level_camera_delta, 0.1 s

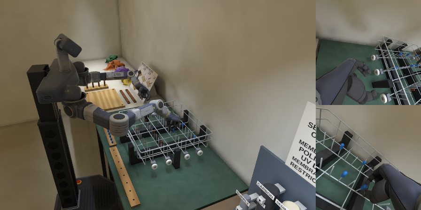R 102 828 1210, 5 100 1, 92 -5 39, 5, tips 15 32 125, 16 61 125, 7 45 63, -10 42 56, -22 42 51. L -106 815 1619, 4 47 -88, -86 -43 -27, 46, tips 14 -16 124, 23 -77 125, 6 -78 125, -10 -40 66, -22 -39 59. Base. Camera 986, 0 48 88, 100 0 0

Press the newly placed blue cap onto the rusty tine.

R492491497499500505502t500498500i500500500m500500504r500500504l500499504 L500500500500500500499t500500500i500500500m500500500r500500500l500500500
